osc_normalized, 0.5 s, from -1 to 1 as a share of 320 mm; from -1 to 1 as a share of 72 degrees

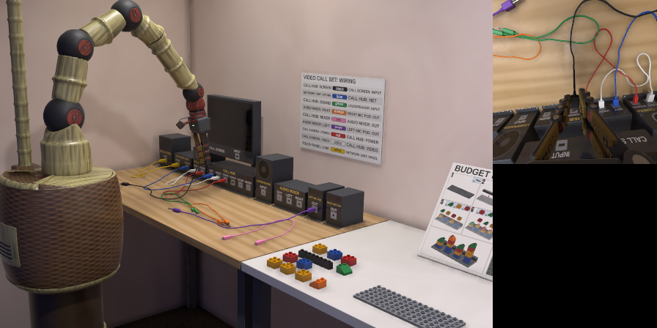R 647 40 946, 19 -3 -98, 19 98 0, 18. Base. Camera -850 -1828 1451, 66 72 -21, 74 -68 0

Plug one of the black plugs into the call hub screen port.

[0.159, -0.065, -0.259, -0.004, -0.004, 0.073, 0.99, 0.000, 0.000, 0.000]
